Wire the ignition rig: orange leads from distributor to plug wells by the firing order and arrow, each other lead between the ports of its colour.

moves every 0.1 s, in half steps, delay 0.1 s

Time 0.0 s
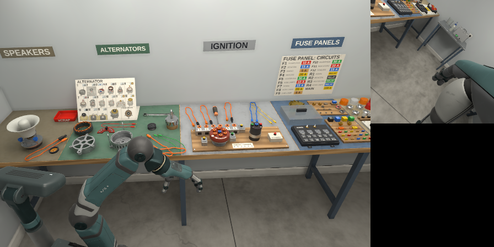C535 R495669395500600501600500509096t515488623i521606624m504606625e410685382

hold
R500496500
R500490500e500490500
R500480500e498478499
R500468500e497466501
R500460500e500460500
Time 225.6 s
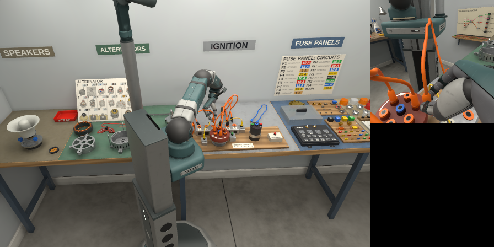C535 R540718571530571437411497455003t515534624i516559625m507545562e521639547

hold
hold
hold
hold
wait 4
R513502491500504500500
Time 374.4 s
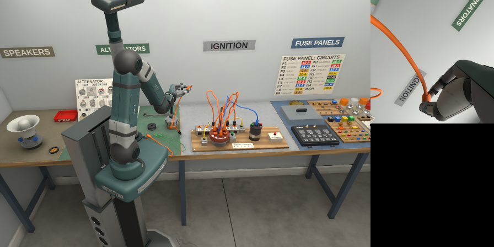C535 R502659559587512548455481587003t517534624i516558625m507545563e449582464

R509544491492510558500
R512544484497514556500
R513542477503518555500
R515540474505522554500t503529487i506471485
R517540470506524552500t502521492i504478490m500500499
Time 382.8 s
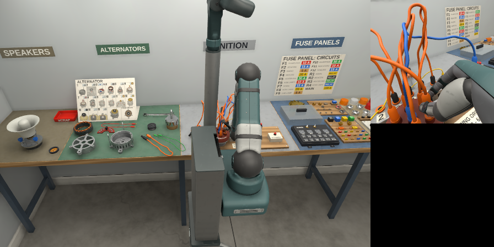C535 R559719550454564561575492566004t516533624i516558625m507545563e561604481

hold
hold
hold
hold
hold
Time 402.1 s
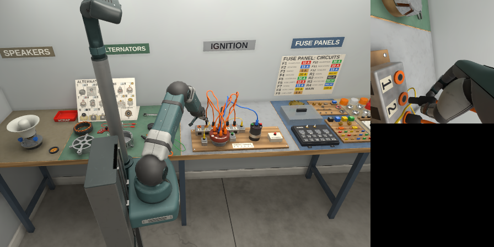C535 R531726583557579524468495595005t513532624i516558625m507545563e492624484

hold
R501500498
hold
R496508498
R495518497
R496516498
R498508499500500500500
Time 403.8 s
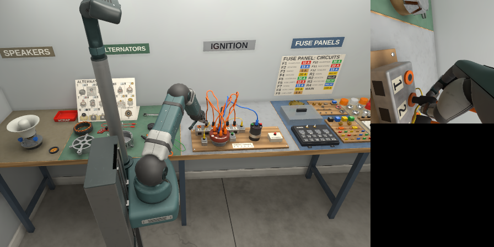C535 R530732583557578524468494594004t513532624i516558625m507545563e493627485

R499514497
R499510497
R500508496
hold
R502508496
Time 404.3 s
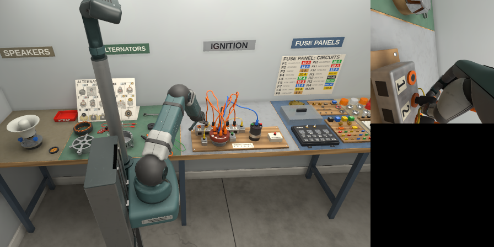C535 R530733583557578525468494594004t513532624i516558625m507545563e493628486

hold
hold
R501504498t503517495i503484494
R501500498t499500500i500499500
Rt500498500i500502500
R501500498t500496500i500504500
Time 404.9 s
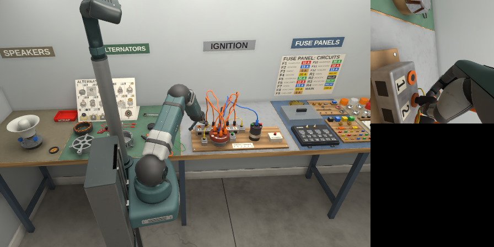C535 R530733583557578524468494594006t513531624i516559625m507545563e493628485

R503492499503504504500
R503484499505508507500
R503480499506508510500i499502500m500500501
R504482500505508509500t501500500m500498504
R504488502i499502500m500499507
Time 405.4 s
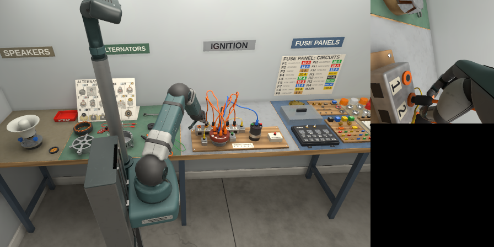C535 R531730582554580524472490596011t513528624i516563625m507545563e493626484

R502496501502502501500t502500500m500499505
Ri500501500m500500503
Rm500500502
Rt500504500i500495500m500500506
R497498501
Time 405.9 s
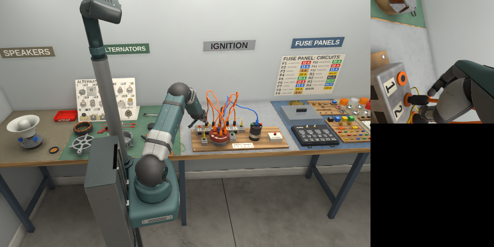C535 R531729582553581524475488596012t515528624i515565625m507543569e493625484

hold
Rt500503500i500495500
Rt501499500i501495500
Ri501495500
Rt501512497i502487496m500500498
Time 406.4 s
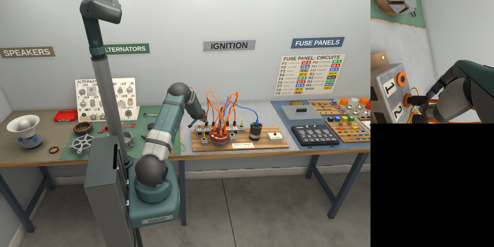C535 R531729583553581524475488596006t515531624i516559626m507543574e493625484

Rt502523493i504479491m500500497
R500502500t503527491i505476489
R501508498t502520493i502481491m500500497
R500514496t502514496i498486494m500500497
R501516494t502509498i501491497m500500497
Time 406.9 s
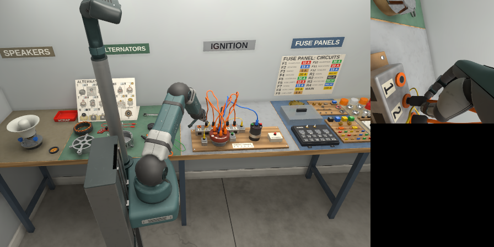C535 R531729583553581525475488596001t513533624i517556625m507543571e493625484

R501520494t503506499i501494498
R499526493i501493498m499500500
R498530495i502491497m500500501
R501532494
R503534493496502503500
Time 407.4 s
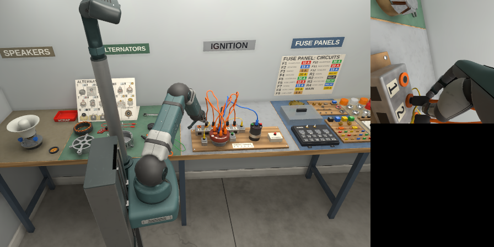C535 R530730582553581526474487596002t511534624i516559626m506543569e493626484

R504528491
R502522487t504506499i502488497
hold
R500522491t504507498i502485495
R501522494t504507498i502483495
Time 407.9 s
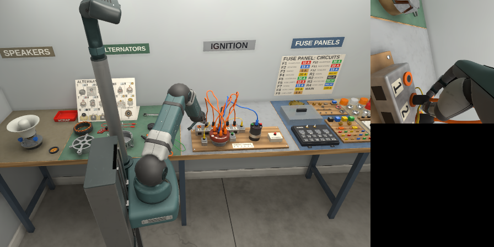C535 R530732581553581526475486596001t512537623i515562627m507543570e493626485

R502522496t504508497i503482494
Rt505510497i503482494m500500499
Ri503481493
Rt505512496i504480493
hold
R501520494t504510497i503485495
R500512496t501503499i500495498
R498502499t500499500i499501500
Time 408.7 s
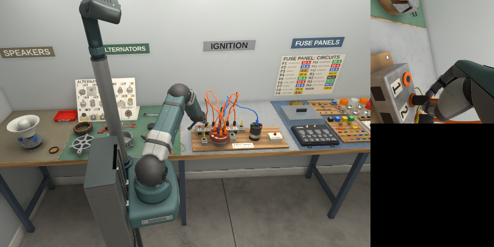C535 R530731582553581526475486596000t512537623i517560626m507544569e493626485

Rt500496500i499503500
R500500500498500499500t500495500i499505500
R503496504t502492500i499506499m500500502
R504492506t502495501
R503492504t503497501i500501499
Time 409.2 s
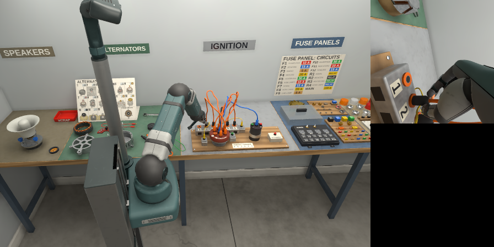C535 R530731582553581524475488596008t512531623i515565626m507544569e493626485

Rm499500502
Rm499500502
hold
Rm500500503
hold
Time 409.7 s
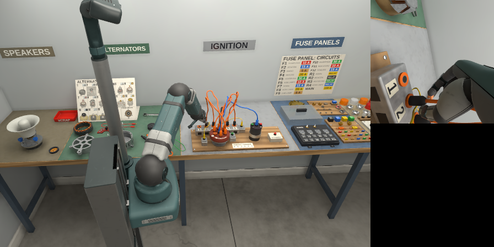C535 R531730583553581524475488596012t515528624i515566625m506543572e493626484

Rt501499500i500501500
Rm500501502
Rt500499500
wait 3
R491486496500498500500
R480472490
R475464488500496500500m500500499
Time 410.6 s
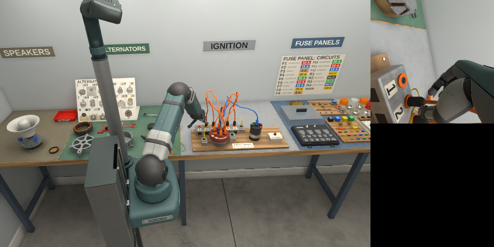C535 R529728582553581525474488596014t515527624i515567625m506544575e492624484

R469466487501498503500
R444488486507508519500
R417512482513516537500
R403522480516522545500
R397524479516522550500
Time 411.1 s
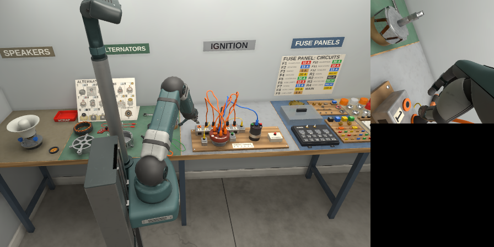C535 R513725578539588527484477596014t515527624i515567625m506544575e487617481

R395524478515522552500
R394526480514522553500
R394526480513522555500
R395528478511520554500
R393528477509518555500
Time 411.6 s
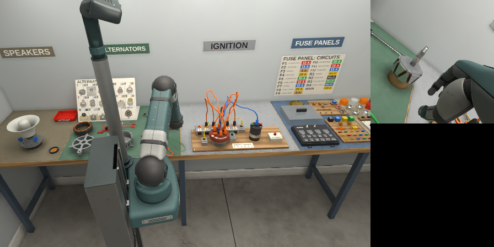C535 R484732572499593536520465592014t515527624i515567625m506544575e478616483

R391528478508518557500
R392530479506518556500
R392530479504516555500
R392530479503514557500
R395530478502514556500
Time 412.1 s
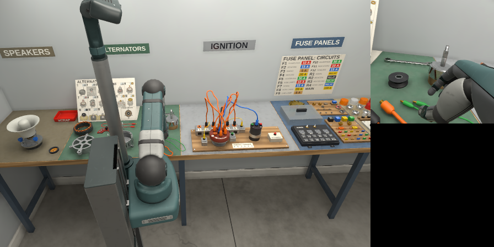C535 R453740566458579544550480584014t515527624i515567625m506544575e466622487

R407526482498512550500
R425520486497508539500
R456512490498504521500
hold
R498500499501500503500
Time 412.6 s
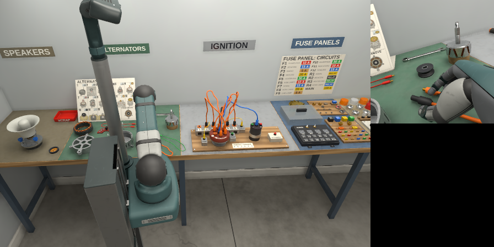C535 R434745562437562547560500580014t515527624i515567625m506544575e455630490

hold
hold
R494510522
R491520538t501506499i501495499m500500499
R492526530t500501500i500501500
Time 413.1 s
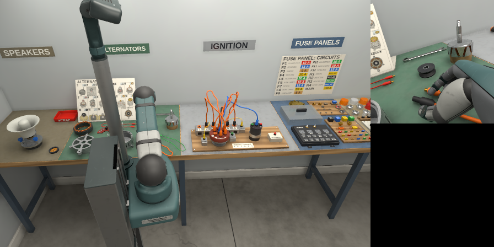C535 R433746566437561548560500580014t515527624i515567625m506544575e455632490

R498524514498500499500t501508498i501493498m500500498
R505520504t500498500i499502500m500500501
R507514503t500505499i500495499m500500499
R505508503t501510497i501491497m500500497
R502506501500500500500t501514496i501488497
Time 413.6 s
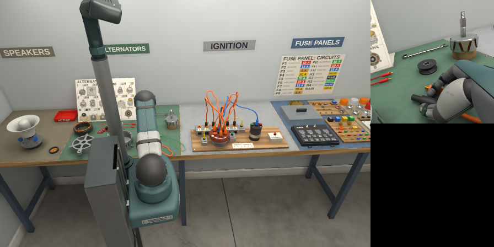C535 R432751569437562547560500580006t516532623i516561624m506544573e454638492

Rt501511497i501491498m500500497
Rt500507498i500496499m500500497
Rt500504499i500499500m500500497
Rt499506498i500498499m500500497
R500508500t500516495i501488496m500500497
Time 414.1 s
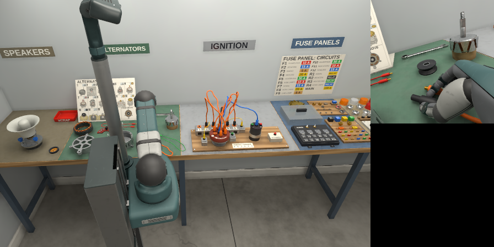C535 R433751569437562548560499580005t516533623i517560624m506544568e454638492

R500510500t502526489i504477489m500500497
Rt502528488i504476489m500500497
R499512497t502530487i505476488m500501498
Ri505476489m500501498
hold
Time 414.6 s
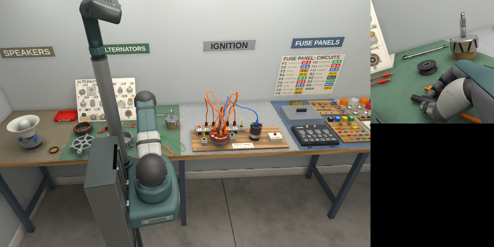C535 R433751569437561548560499580003t517534623i516558623m507545564e454638493

hold
hold
R496512494t501526489i504478490
R492512489t500520493i503484494
R490512489497498501500t499515495i502487495
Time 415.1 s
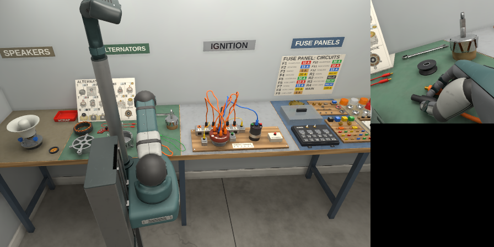C535 R432751569437561548560499580002t517535623i517560624m507545563e454638493

R488510488t499510496i500489496
R490510489t498507498i500490497
R493512492496498498500t499503499i501490497
R493512492t499501500i501490498
Ri501491498
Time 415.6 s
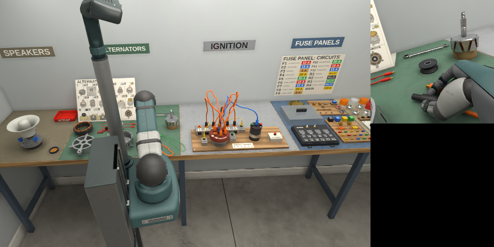C535 R432751568437561547559499581003t516537623i516564625m507545563e454638492

Rt499501500i500492498
Rt499500500
R494510495t499503499i501487496
R497506496t500513495i503477492m500499501
R500500500t502523489i505468485
R498486499t502524489
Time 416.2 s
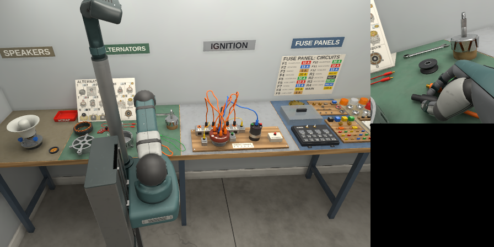C535 R432751568437562547559499581002t515537623i517562624m507545563e454638492

R497468501498500499500t503526488m500501499
R502450505t504525490i504475489
R505438507502502501500t504518493i503482493m500501498
R506420505510504507500t503511497i501490497
R506406501515506510500t504511496
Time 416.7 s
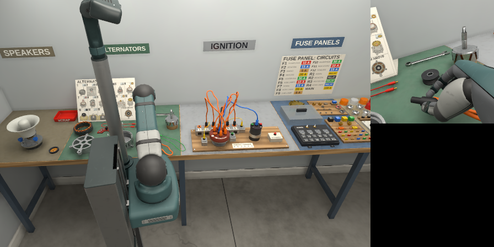C535 R432739569437561548560499580002t514535623i517559624m507545562e455629489

R508398497519506511500i500489496
R506394496520506514500t504515495i502486495m500500501
R505394498521506517500t503518494i503483493
R504392500521504517500t503521492i504480491
R504390502523504518500t503524490i504477489
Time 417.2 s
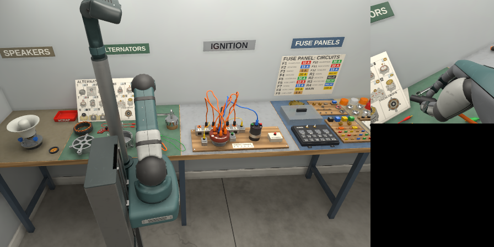C535 R434709569433542561565493576002t515535623i517559624m507545563e457613480

R504390502524504520500t504526488i503474487
R503388504524504523500t505528487i501473486
R502386505524502523500t506529487
R502384505524502523500
R503384504526500524500
